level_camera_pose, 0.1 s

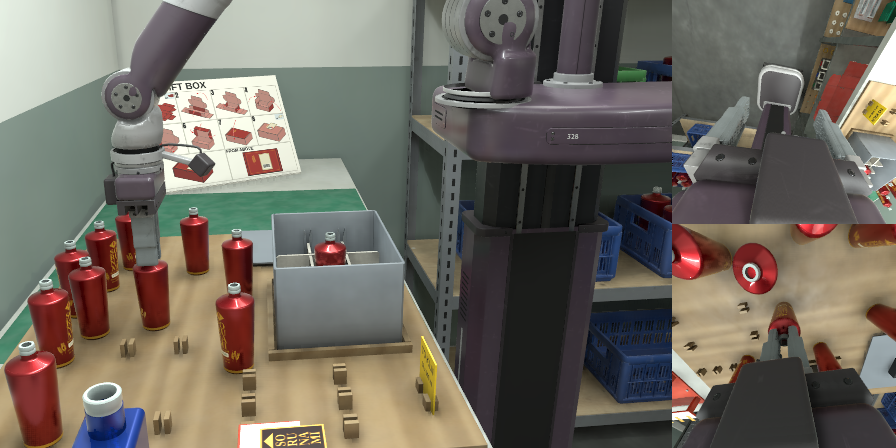R -266 332 827, 0 100 0, -11 0 99, 15. L 438 206 615, 0 100 0, -99 0 -11, 94. Base. Camera 1277, 0 33 94, 100 0 0
R433583457500600500489500599015 L610551404500600500401500489094 B500500500

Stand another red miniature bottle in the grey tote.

R433582457500600500489500599000
